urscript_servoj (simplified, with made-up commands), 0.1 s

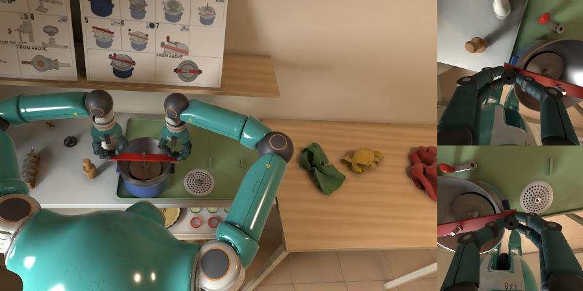R joints 108 44 -78 101 -76 87 -16, 422 -33 174, -1 0 -100, 9 -100 0, 15, tips 0 -17 145, 12 15 146, -12 16 146. L joints 84 64 -53 122 -82 101 15, 374 169 172, 0 0 -100, 47 -88 0, 15, tips 0 16 145, 12 -16 146, -12 -15 146. Torso joints 474. Base. Camera -162 -180 1033, 61 1 -79, 18 -98 13
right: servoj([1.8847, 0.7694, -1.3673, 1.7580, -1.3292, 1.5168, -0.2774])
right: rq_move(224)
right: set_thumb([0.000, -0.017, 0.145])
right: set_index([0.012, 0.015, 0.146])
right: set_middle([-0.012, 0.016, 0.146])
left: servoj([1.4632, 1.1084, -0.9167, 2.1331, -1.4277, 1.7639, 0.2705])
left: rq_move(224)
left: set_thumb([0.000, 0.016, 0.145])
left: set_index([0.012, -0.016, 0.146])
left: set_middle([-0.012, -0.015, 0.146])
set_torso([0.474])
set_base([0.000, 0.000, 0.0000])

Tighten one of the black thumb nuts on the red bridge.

right: servoj([1.9097, 0.7712, -1.3997, 1.7514, -1.3092, 1.4971, 0.2269])
right: rq_move(255)
right: set_thumb([0.000, -0.007, 0.141])
right: set_index([0.012, 0.008, 0.143])
right: set_middle([-0.012, 0.011, 0.144])
left: servoj([1.4386, 1.1007, -0.8899, 2.1420, -1.4381, 1.7811, -0.2375])
left: rq_move(254)
left: set_thumb([0.000, 0.007, 0.142])
left: set_index([0.012, -0.010, 0.144])
left: set_middle([-0.012, -0.008, 0.144])
set_base([0.000, 0.000, -0.0001])
